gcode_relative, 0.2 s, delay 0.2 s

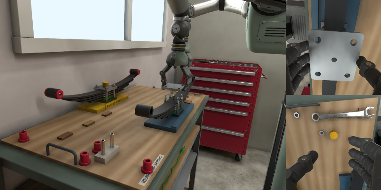R 457 -304 191, -1 -1 -100, -100 0 1, 54, tips 0 -36 145, 23 35 147, 0 35 146, -23 35 146. L 380 95 156, 0 1 -100, 100 0 0, 77, tips 0 49 145, 23 -46 147, 0 -46 147, -23 -46 147. Base. Camera 150 967 343, 39 -89 -26, -91 -41 5

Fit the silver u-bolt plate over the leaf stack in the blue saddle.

T1 G91 G1 X-0.1 Y0.3 Z0.2 A0.0 B0.0 C0.0 S54.7
T2 G91 G1 X-0.1 Y0.6 Z-1.3 A0.0 B0.0 C0.0 S62.6
